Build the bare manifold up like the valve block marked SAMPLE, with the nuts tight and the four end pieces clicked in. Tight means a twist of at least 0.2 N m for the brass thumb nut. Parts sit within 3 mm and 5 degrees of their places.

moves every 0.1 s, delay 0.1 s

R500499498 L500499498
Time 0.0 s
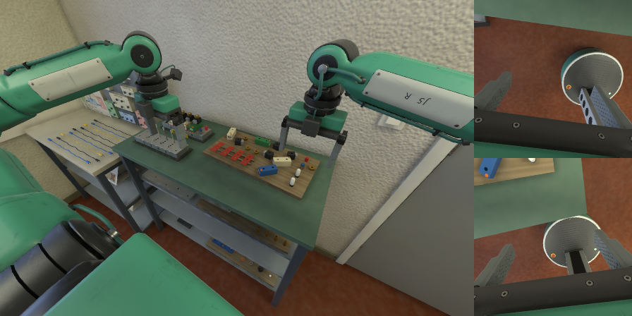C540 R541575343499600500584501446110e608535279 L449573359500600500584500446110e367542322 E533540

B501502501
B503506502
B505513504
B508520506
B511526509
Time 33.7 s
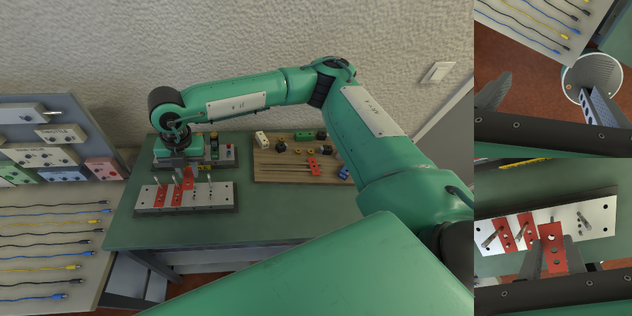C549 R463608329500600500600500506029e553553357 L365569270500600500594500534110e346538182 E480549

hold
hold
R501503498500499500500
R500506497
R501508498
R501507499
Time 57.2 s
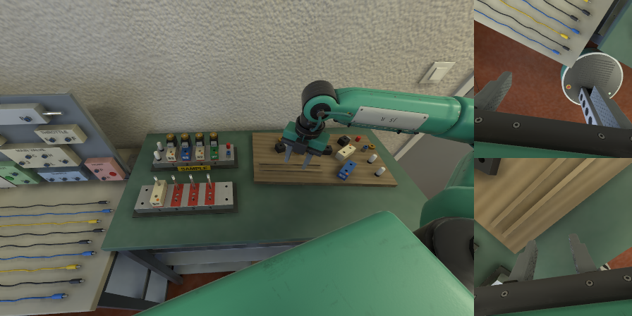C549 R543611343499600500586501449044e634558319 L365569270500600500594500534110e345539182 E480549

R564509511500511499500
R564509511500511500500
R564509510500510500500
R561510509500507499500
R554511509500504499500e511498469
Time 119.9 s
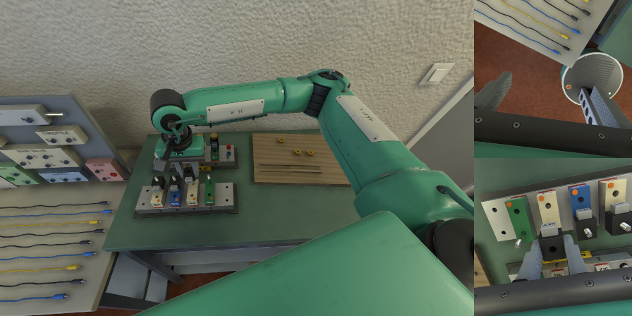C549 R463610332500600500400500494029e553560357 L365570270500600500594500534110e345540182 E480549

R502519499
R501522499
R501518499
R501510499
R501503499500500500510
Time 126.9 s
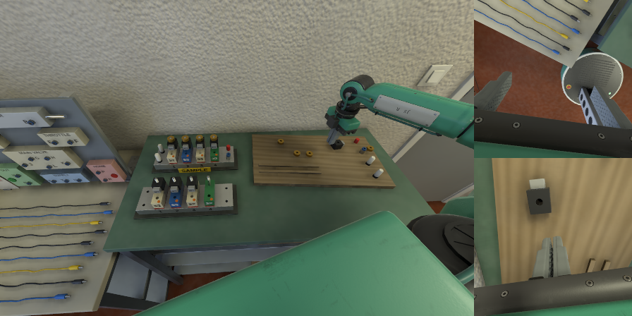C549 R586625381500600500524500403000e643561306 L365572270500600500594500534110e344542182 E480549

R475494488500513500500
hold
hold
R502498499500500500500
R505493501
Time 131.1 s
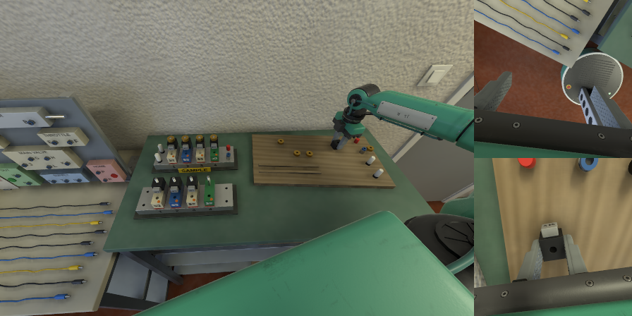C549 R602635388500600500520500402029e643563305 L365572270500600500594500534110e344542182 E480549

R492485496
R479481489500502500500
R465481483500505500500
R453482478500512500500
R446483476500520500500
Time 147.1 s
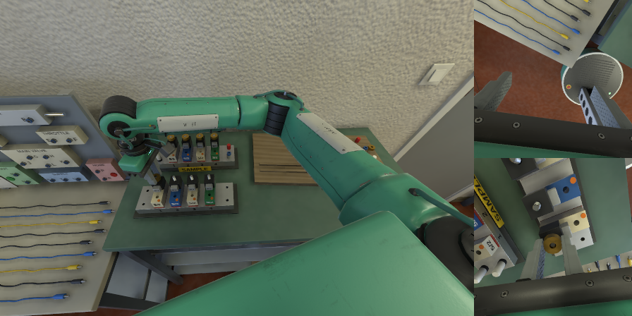C549 R437613330499600500480500402023e528571352 L366570270500600500594500534110e345540182 E480549

R502501498500559500500e498496500
R502501498500560500500
R502501498500560500500
R502501498500560500500
R502501497500560500500
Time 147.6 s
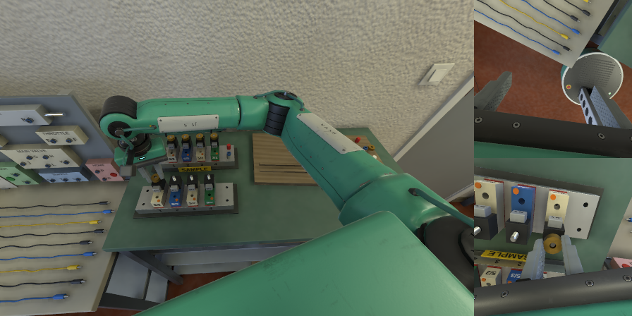C549 R437614330499600500404499472023e528572352 L366570270500600500594500534110e345540182 E480549

R501501497500560500500
R501501497499560500500
R501501497499558500500
R501501498499547500500
R500501498499529500511
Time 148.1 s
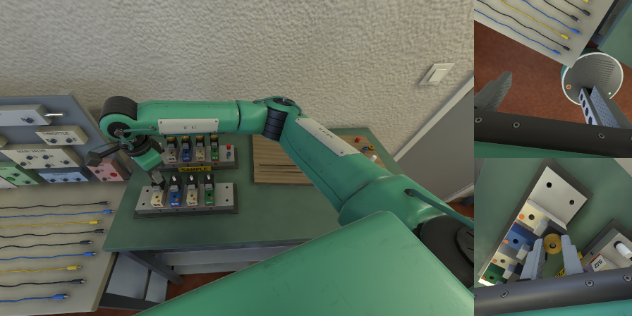C549 R438614330500600501424500565023e527575351 L365570270500600500594500534110e345540182 E480549

R500501498500493500500
R500501498500459500500
R501499499499443500500
R502499499499441500500
R502499500500440500500
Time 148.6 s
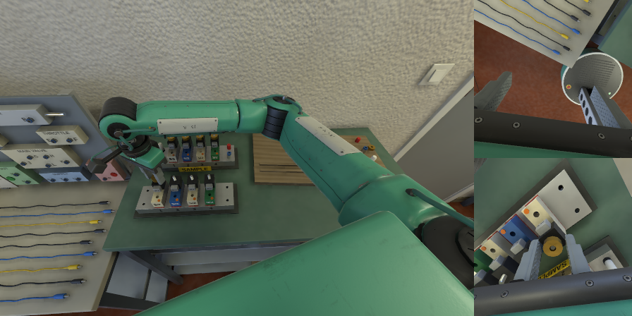C549 R437614330500600500409500542034e527574351 L366570270500600500594500534110e346540182 E480549

R501499500500440501500
R501499499500441501500
R502499499500441500500
R501499499500440500500
R501499500500440500500
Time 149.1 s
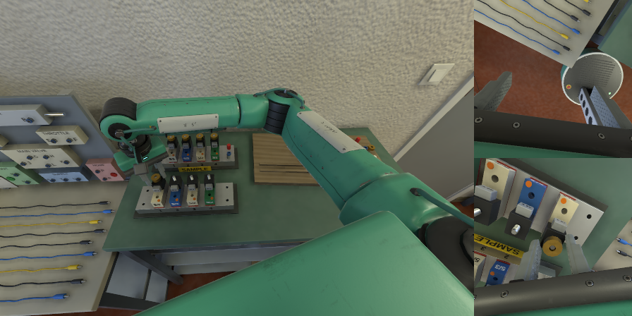C549 R437614330500600500429500429034e528570352 L366570270500600500594500534110e345540182 E480549

R502499500500440500500
R502499499500441500500
R501499499500441501500
R501499499500440501500
R501499499500440500500
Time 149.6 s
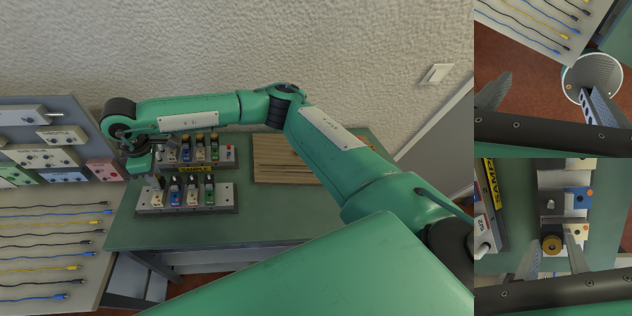C549 R437614330499600500522500402034e528567352 L366570270500600500594500534110e345540182 E480549

R501499499500440500500
R501499499500440500500
R502499500500441500500
R501499500500441500500
R501499499500440500500e497502499
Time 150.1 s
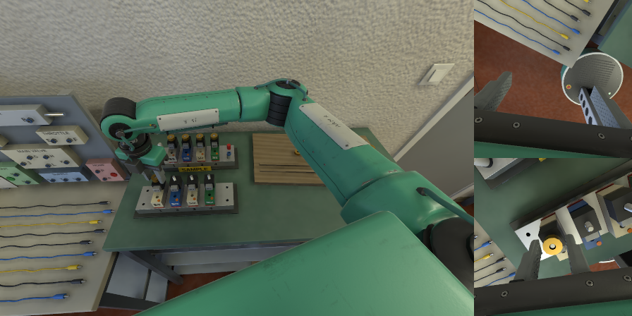C549 R438614330499600500599501488034e528564353 L366570270500600500594500534110e345540182 E480549

R501499499500440500500
R502499499500441500500
R502499500500441500500
R501499499500440500500
R501499499500440500500
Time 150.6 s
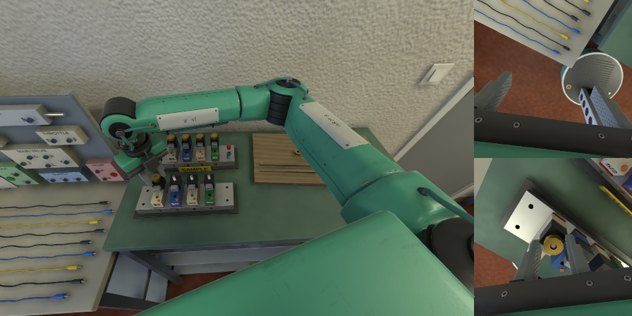C549 R438614330500600500555501584034e528563353 L366570270500600500594500534110e345540182 E480549

R501500499500449500466
R501500500500490500500
R501499500500534500500
R502499498500556500500
R502499498500560500500
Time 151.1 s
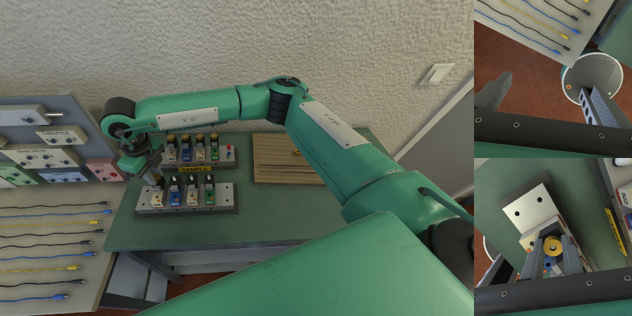C549 R437614330500600500538500592023e528563353 L366570270500600500594500534110e345540182 E480549

R502499498500560500500
R501499498500560500500
R501499498500560500500
R501499498500560500500
R501499498500560500500
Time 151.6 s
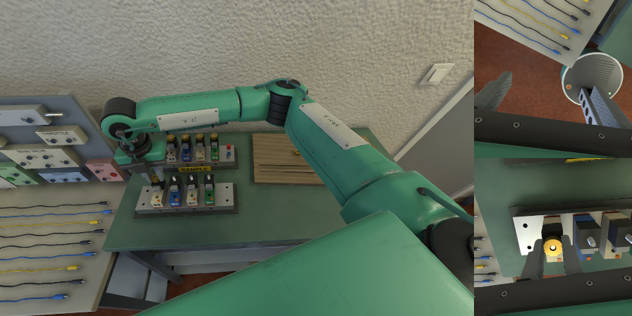C549 R437614330499600500600501506023e528564353 L366570270500600500594500534110e345540182 E480549

R501499498500560500500
R501499498500560500500
R501499498500560500500
R501499498500560500500e496508498
R501499498500560500500
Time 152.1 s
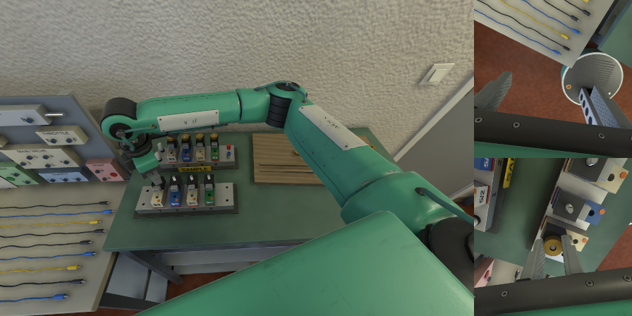C549 R438614330499600500558500419023e528566352 L365570270500600500594500534110e345540182 E480549

R501498498500561500500
R501498498500561500500
R501498498500560500500
R501498499500560500500
R501498499500560500500
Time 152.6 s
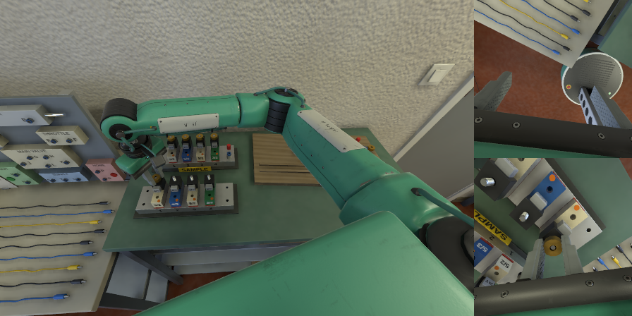C549 R438615330500600500443500418023e528569352 L366571270500600500594500534110e345541182 E480549

R501498499500560500500
R501498499500560500500
R501498499500560500500
R501498499500560500500
R501498499500559500500
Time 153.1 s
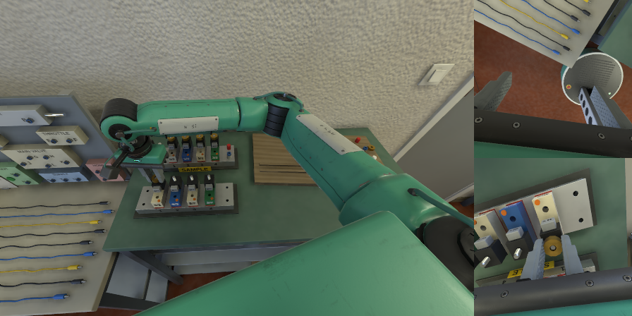C549 R438615330500600500401500516023e528572351 L366571270500600500594500534110e345540182 E480549

R501498499500559500500
R501498499500555500500
R501498499500534500500
R501498499500512500500
hold
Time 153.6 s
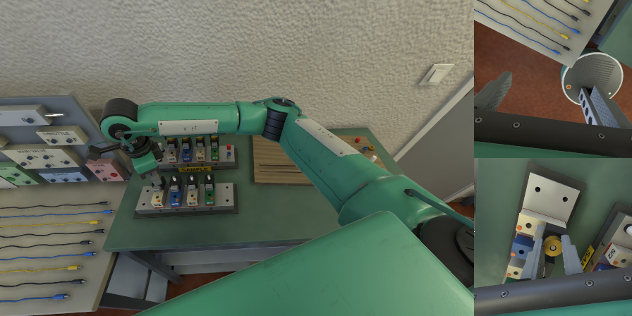C549 R437615330500600500447500585023e527576351 L366571270500600500594500534110e345540182 E480549

hold
hold
hold
R502498499
R503497499
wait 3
R502497499500476500511
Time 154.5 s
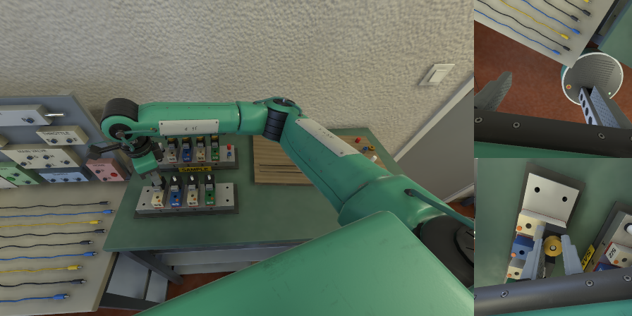C549 R438615330500600500447500585023e528576351 L366571270500600500594500534110e346540182 E480549

R502497499500451500500
R503498499500441500500
R502500500500440500500
R501500500500440500500
R501499500500440500500e498497500
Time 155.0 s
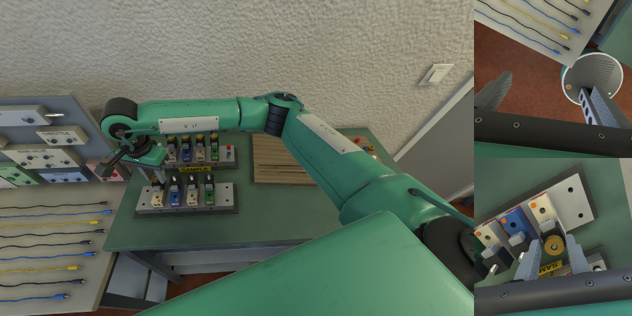C549 R438614330500600500402500521034e528572352 L366571270500600500594500534110e345540182 E480549

R501499499500440500500
R501499499500441501500
R502499499500441501500
R502499499500440500500
R501499499500440500500
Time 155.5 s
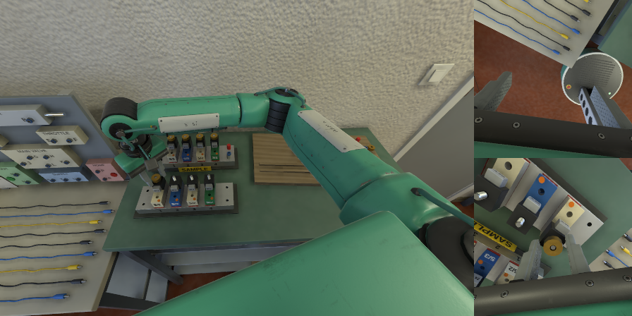C549 R438614330500600500447500415034e528569352 L366570270500600500594500534110e345540182 E480549

R501500499500441500500
R501499500500441500500
R501499500500440500500
R501499499500440500500
R502499499500440500500
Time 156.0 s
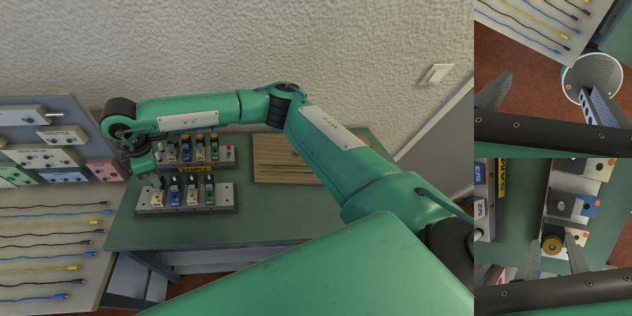C549 R438614330500600500553500415034e528566352 L366570270500600500594500534110e345540182 E480549

R502499499500441500500
R501499499500441500500
R501499499499440500500
R501499500499440500500
R502499500500441500500
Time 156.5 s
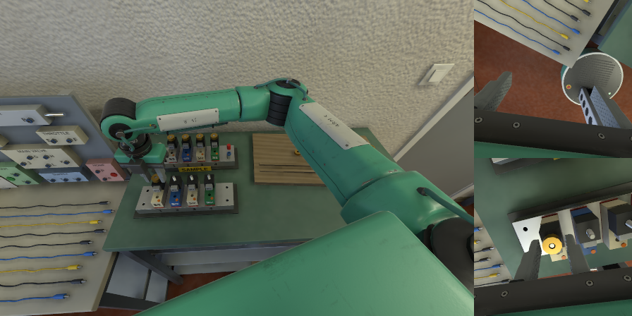C549 R438614330500600500599500510034e528564353 L366570270500600500594500534110e345540182 E480549

R502499499500441500500e500500500
R501499499500440500500
R501499499500440500500
R501499499500440500500
R501499499500449500466
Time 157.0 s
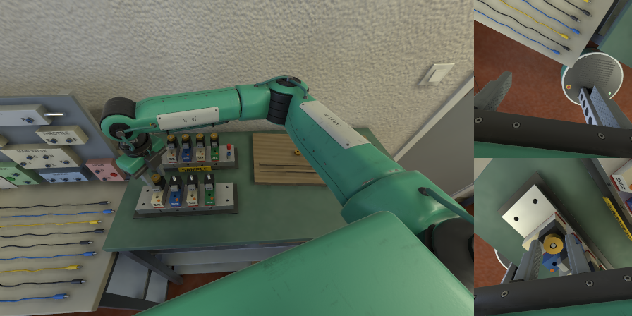C549 R438614330500600500545500589034e528563353 L366570270500600500594500534110e345540182 E480549

R501499500500490500500
R501499500500534500500
R501499500500556500500
R501499499500560501500
R501499499500560501500
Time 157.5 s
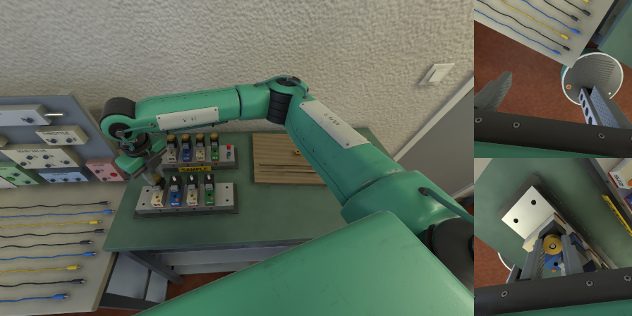C549 R438614330500600500559500581023e528562353 L366570270500600500594500534110e345540182 E480549

R501499499500560500500
R502499499500560500500
R502499499500559500500e498506499
R502499499500559500500
R502499499500560500500
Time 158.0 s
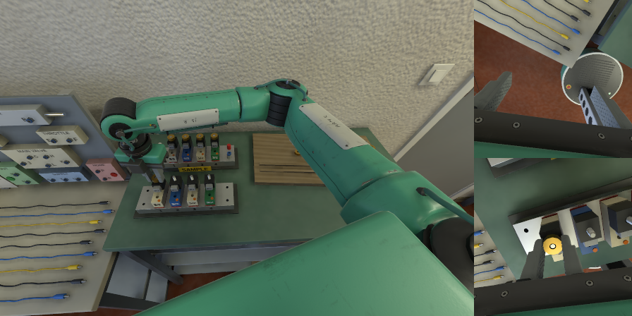C549 R438614330500600500600500494023e528564353 L366570270500600500594500534110e346540182 E480549

R502499499500560500500
R503499499500560500500
R503499499500560500500
R503499499500560500500
R503499499500560500500
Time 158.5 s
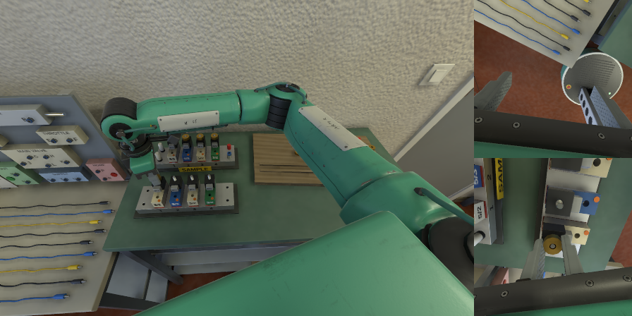C549 R438614330499600500528500404023e529566352 L366570270500600500594500534110e346540182 E480549

R503499499500559500500
R503499498500559500500
R503499498500560500500
R503499498500560500500e498511498
R503499498500560500500
